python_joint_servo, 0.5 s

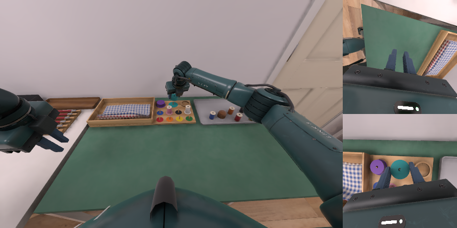R joints 83 12 -80 60 -118 69 34, 674 -45 79, 48 12 -87, 26 -96 2, 47. L joints 98 84 -79 137 -82 97 -37, 317 312 152, 15 0 -99, 99 0 15, 18. Torso joints 282. Base. Camera 113 -3 437, 75 -3 -66, -4 -100 0
right.servo_j([1.444, 0.212, -1.391, 1.051, -2.053, 1.210, 0.595])
right.gripper.move(0.047)
left.servo_j([1.717, 1.472, -1.381, 2.383, -1.434, 1.701, -0.651])
left.gripper.move(0.018)
torso.move(0.282)
base.move(0.000, 0.000, 0.000)

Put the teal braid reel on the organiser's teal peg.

right.servo_j([1.424, 0.194, -1.401, 1.033, -2.067, 1.185, 0.601])
right.gripper.move(0.044)
